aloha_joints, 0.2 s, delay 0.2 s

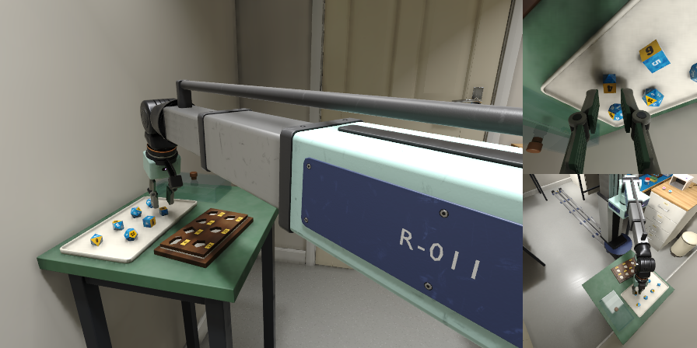R joints 39 92 161 144 0 -72 1, 706 -529 47, 26 -22 -94, 63 77 0, 26. Torso joints 567. Base. Camera 274 89 337, 26 -92 -31, -96 -26 -2
[0.677, 1.602, 0.161, 0.144, -0.006, -1.254, 0.011, 0.27, 0.567, 0.000, 0.000, 0.000]

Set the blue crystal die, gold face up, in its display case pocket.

[0.679, 1.582, 0.161, 0.144, -0.003, -1.229, 0.016, 0.27, 0.567, 0.000, 0.000, 0.000]
